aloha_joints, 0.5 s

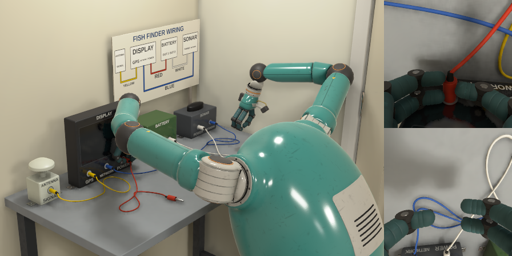R joints 59 114 -33 104 113 -69 -76, 483 -451 85, 23 11 -97, -6 99 10, 27, tips 0 -23 129, 12 22 130, -12 22 130. L joints 122 27 -78 51 90 -80 -41, 671 -20 37, 18 -9 -98, 3 100 -9, 9, tips 0 16 129, 12 -11 131, -12 -11 131. Torso joints 357. Base. Camera -684 1293 869, 59 -73 -35, -77 -63 1
[2.121, 0.477, -1.360, 0.885, 1.575, -1.399, -0.715, 0.07, 0.000, 0.016, 0.129, 0.012, -0.011, 0.131, -0.012, -0.011, 0.131, 1.036, 1.993, -0.568, 1.812, 1.965, -1.200, -1.334, 0.22, 0.000, -0.023, 0.129, 0.012, 0.022, 0.130, -0.012, 0.022, 0.130, 0.357, 0.000, 0.000, 0.000]

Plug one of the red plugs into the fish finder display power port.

[2.133, 0.498, -1.352, 0.924, 1.575, -1.416, -0.691, 0.24, 0.000, 0.023, 0.129, 0.012, -0.024, 0.131, -0.012, -0.024, 0.131, 1.036, 1.994, -0.569, 1.812, 1.966, -1.198, -1.335, 0.22, 0.000, -0.023, 0.129, 0.012, 0.021, 0.130, -0.012, 0.022, 0.131, 0.357, 0.000, 0.000, 0.000]
